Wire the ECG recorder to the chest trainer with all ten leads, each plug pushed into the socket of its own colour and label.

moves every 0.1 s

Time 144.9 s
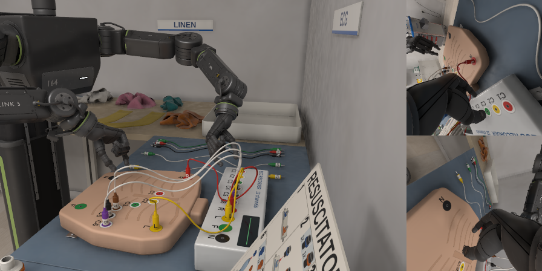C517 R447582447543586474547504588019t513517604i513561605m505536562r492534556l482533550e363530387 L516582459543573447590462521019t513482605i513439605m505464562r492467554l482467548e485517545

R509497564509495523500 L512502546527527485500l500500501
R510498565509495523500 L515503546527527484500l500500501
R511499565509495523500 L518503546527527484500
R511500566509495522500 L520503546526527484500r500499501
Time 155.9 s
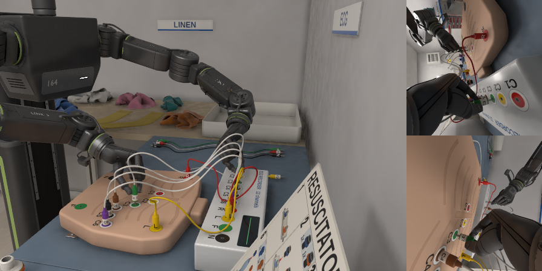C517 R460589424536563431588502548003t513527604i513548606m506537556r491535550l482534545e380531390 L522583445538564433588496547001t513470605i513450606m506462553r492464547l482465543e481530537

L499493501
L499492501t502491497i502510497
L499493502t501494498i501507498
Lm500500502r500500501l501501501
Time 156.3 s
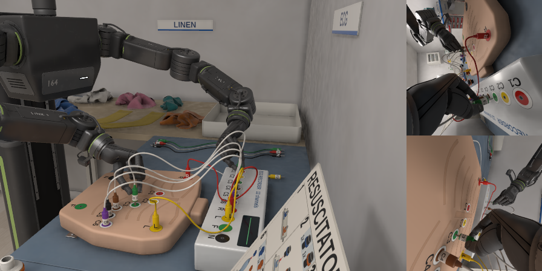C517 R461589424536563431588502548003t513527604i513548606m506537556r491535550l482534545e380531390 L522582445538564433588496547002t514471605i513450606m506462553r492464547l481465543e481529538

Li501507498l501501502
Lm500500502r500501502
hold
hold
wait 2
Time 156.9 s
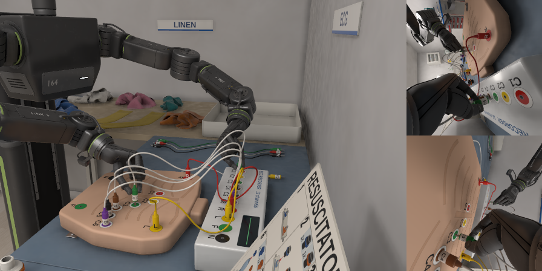C517 R461589424536563431588502548003t513527604i513548606m506537556r491535550l482534545e380531390 L522581446538564433588496547002t514471605i513450606m506462555r492465550l482466545e481529539

hold
L499499502
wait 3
L498500500501500499500
L498502500501500498500
L498503500
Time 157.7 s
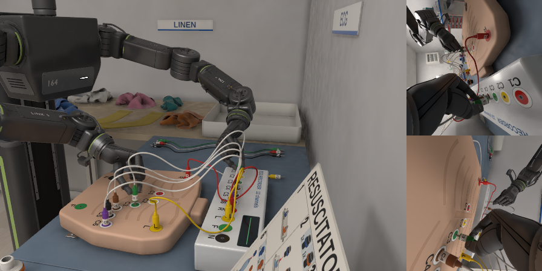C517 R461589424536563431588502548003t513527604i513548606m506537556r491535550l482534545e380531390 L522582445539564434588495547002t514471605i513450606m506462555r492465550l482466545e481529539

L498504500
L498504501
L498504501
L499503501
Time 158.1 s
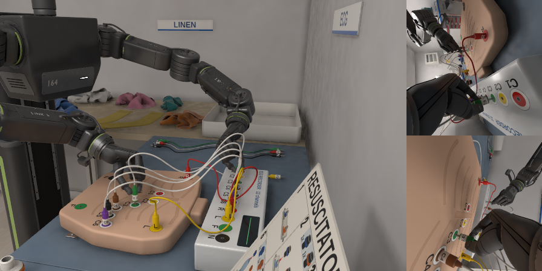C517 R461589424536563431588502548003t513527604i513548606m506537556r491535550l482534545e380531390 L521583445539564434588494547002t514471605i513450606m506462555r492465550l482466545e481530538

L499503501
hold
hold
hold
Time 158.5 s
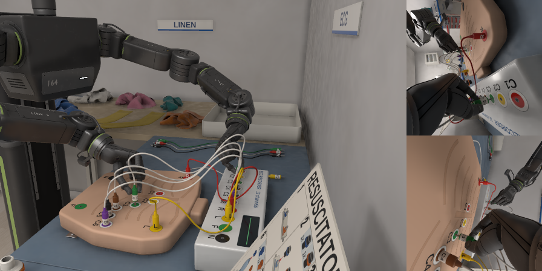C517 R460589424536563431588502548003t513527604i513548606m506537556r491535550l482534545e380531390 L521584445539564434588494547002t514471605i513450606m506462555r492465550l482466545e481530538

Rt501508498i502490497 Lt500492498i501509497m500501501l500500501
R499500501t502513496i503485494r500500499l500500499 Lt501487496i502514495
R499502500t502516495i503482493m500500498r500501498l500501499 L499502501t502484494i503516493m500500499r500499499l500500499
R499504500l500501498 L500504501t502484494r500499498
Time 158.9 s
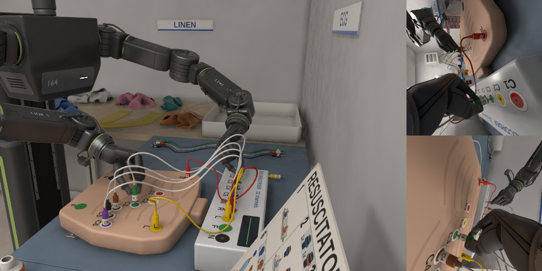C517 R460589424536563431588502548002t514527604i517547606m506537555r491535549l482534545e380531390 L521584445539564434588494547001t514471605i513451605m506463555r492465549l482466545e481530538

R499505500t501518494i501481492m500500498r500501498 L500505501i503516494
R499506499t503521492i500477489m500500498 L500506501t502481493i503519492m500499498l500499499
R499506498t505523491i500474487 L500507501t503478491i504522490l500499499
R499507498t507526489i503471484 L501507501t503476489i503526487r499500499
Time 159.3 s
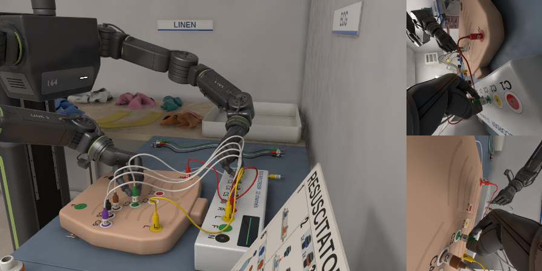C517 R460591424536563431588502548001t512528604i514547606m506537553r492536548l481535543e380532390 L522586445539564434588495547001t512469604i516450606m506462553r492464548l482465543e480531537

Rt508529487i506469483 Lt505473487i502529484
Rt508532484i507468481l500500499 Lt507471485i505531483
Lt508469484i506532482
hold
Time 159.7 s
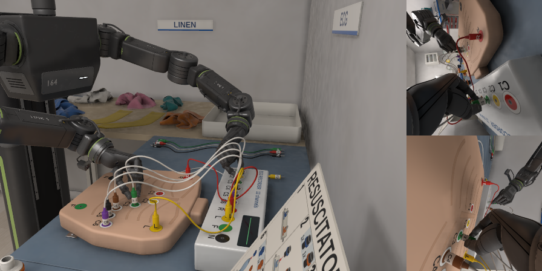C517 R460591424536563431588502548001t516528604i513546606m506537553r492536547l481535543e380532390 L522586446539564434588495547000t511469604i513451606m506462553r491464547l482465543e480532536

Rt503531484 Li507531482
hold
hold
hold
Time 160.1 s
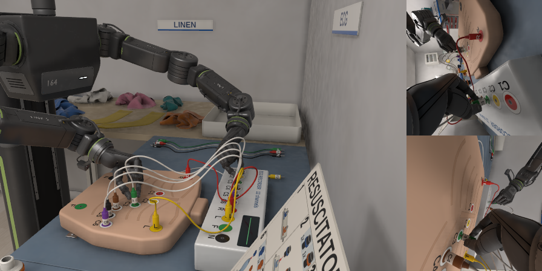C517 R460592424536563431588502548001t517529604i513547606m506537553r492536547l481535542e380532390 L522586446539564434588495547000t511469604i513451605m506462553r491464547l482465543e480532536

Lt509469483
hold
Rt500525489i506473486 Lt508474488i505526487
R500500501t500510497i502489496 L500501501t503490497i502511497
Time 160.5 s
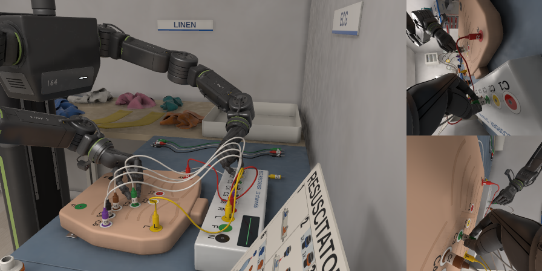C517 R460592424536563431588502548001t517528604i513547606m506537553r492536547l481535542e380532390 L522586446539564434588495547001t511469604i513450606m506462553r491464547l482465543e480532536

R500499501t500499500i500501500 L499499501t500501500i500499500
R499497501i500501500 L498497500t500501500
R499495500t501499500i500501500 L498495499t500502500i500499500
R499492500t501498500i500502500e502494499 L497491498t500502500i500499500
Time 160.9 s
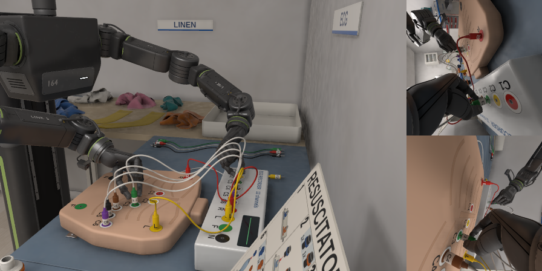C517 R460591424536563431588503548004t517526605i513549607m506537553r492536547l481535542e380532390 L522586445539564434588494547004t511472605i513448606m506462553r491464547l482465543e480531537

R499489501t500496499i499505499m500500501r500500501l500500501 L497488500t500505500i500496500m500500501r500500501l500500501
R499489501t497495500i499507499m500500503l501499503 L498488501m500502503r500500503l500502502
R499490501t497498500i500505499r500498505l501498503 L499490501t501503500i499498500m500503505r500501503l501503503
Rt497501500m500499506r500499504l501499504 L499493501m500501504r500502505l500501503
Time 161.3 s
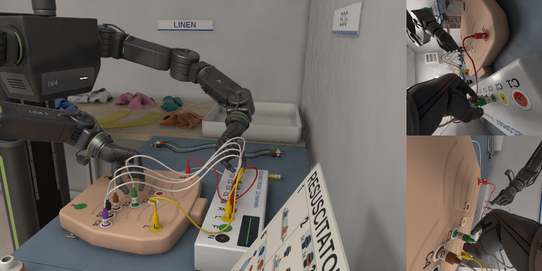C517 R460588424536563431588502548011t515522604i513555605m506537555r492535550l482533545e380530389 L521583445540564434588494547009t511476605i513445606m506464556r491465550l482467545e481530538

Rt498502500i500499500m500500504r500499502 Lt501500500m500500503l500500503
R499498501m500501504r500500502l500500502 Li500501499m500500502r500500503l501500502
Rm500501503 Lr500500502l501501502
Rl500500501 Lm500500502l501501502
Rr500500502l500500501 Lr500500502
Rt500504500i501495500m499499502r500499503l501500502 Lt501495500i501504500m499499503l500500501
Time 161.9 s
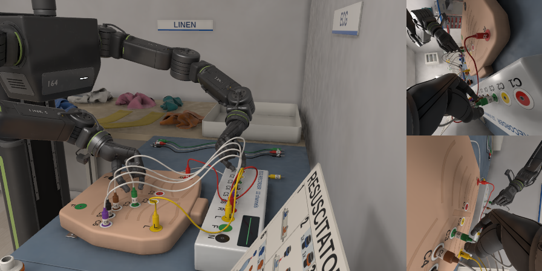C517 R460587424536563431588502548009t513524604i513554605m506537561r492534553l482533548e380530389 L521582445539564434588494547009t512476605i513446605m506464560r491466554l482468549e481529539

R500500500i501494500 L499500500
Rt499504500r500500501 Lt500495500
R500501500t499504500i500494500 L499501500t500495500i500504500m500500501
R500501500t499504500i500495500 L500501501t500495500i500504500
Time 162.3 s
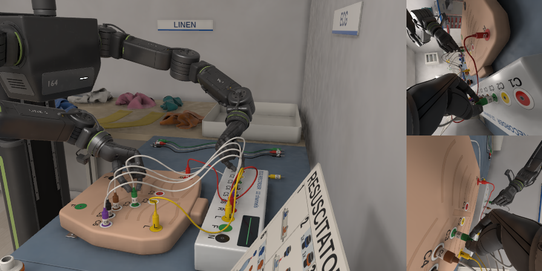C517 R460587424536563431588502548001t513528604i514548606m505536563r492534556l482533550e380530389 L521582445539564434588494547002t512471605i514450605m505463562r491466555l482468550e481529538

R500502500t500504500i500496500 L500501501t500495500i500504500
Rt501503499i501495498 L500501501t501498499i500501499
Rt502510496i502488495m501500498r500500498l500500499 Lt501493497i501507497m500500499r500500499
Rt503516494i504482492m501500497l500500498 L500501501t502487495i502513495m500500497r500500497l501499498
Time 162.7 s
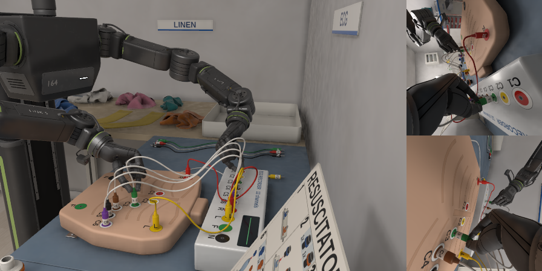C517 R460588424536563431588502548000t512530604i514546606m505537562r492534555l482533550e380530389 L522583445539564434588494547000t512469604i513451605m505464562r491466555l482468550e481530538

Rt503518493i504482492r500500497 Lt503482493i503517493
Ri504482492m500500497l501500498 Lm500500497
Rm500500497r500500498l501500498 Lm500500497r500500498l501500498
Rr500500498 Lr500500498
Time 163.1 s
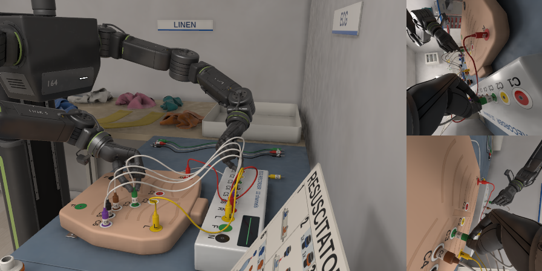C517 R460588424536563431588502548000t513531604i514545605m506537558r492534552l483533547e380530389 L522582445539564434588494547000t512467604i514453605m505463559r491466552l482467547e481530537

R499503500m500500497r500500498l500500498 L500503501m500500497r500500498l500500498
R499505499 L501505501
R499507498m500500497r500500498l500500498 L502507501m500500497r500500498l500500498
R499509498 L502509501
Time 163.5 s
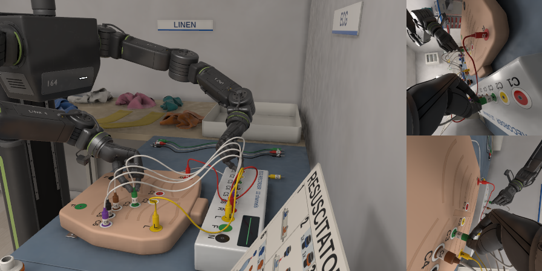C517 R460588424536562431588502548000t512531604i514545605m506537555r492534550l482533545e380530389 L522583445539564434588495547000t512467604i514453605m505463556r491466550l482467545e481530537

R500511498 L502511501
R500512498m500501498r500501498l500501499 L502512501m500499498r500499498l500499499
R500511498 L502512501
hold
